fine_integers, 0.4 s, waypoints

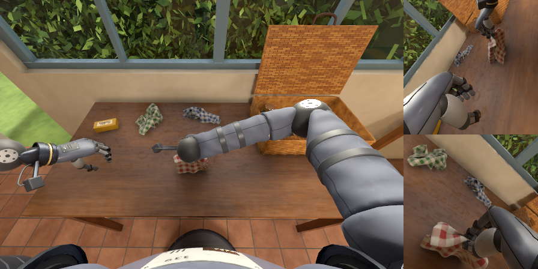R 460 44 137, 0 0 -100, 100 -3 0, 2, tips 14 33 125, 20 49 125, 4 50 125, -12 48 122, -27 49 109. L 377 356 204, 6 -5 -100, -70 71 -8, 30, tips 15 -25 124, 21 -70 125, 4 -70 125, -13 -70 122, -28 -72 109. Base. Head 0 52. Camera 125 0 692, 62 0 -79, 0 -100 0
45970,4393,13716,22563,21803,20,158,1413,3267,12550,2010,4866,12504,421,4984,12541,-1242,4789,12212,-2715,4933,10944,37728,35586,20352,-11810,28663,-1164,3021,1502,-2451,12434,2107,-6974,12547,372,-6971,12543,-1259,-6987,12187,-2751,-7210,10883,0,0,0,10,9070

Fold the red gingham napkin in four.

46558,2697,16579,21505,22841,43,0,1652,5227,11936,1985,3908,12136,452,4558,12331,-1230,4737,12191,-2748,4971,10941,37730,35579,20359,-11810,28661,-1164,3012,1496,-2462,12434,2114,-6982,12572,424,-6927,12594,-1218,-6939,12172,-2805,-7154,10937,-2,-1,-1,8,9070
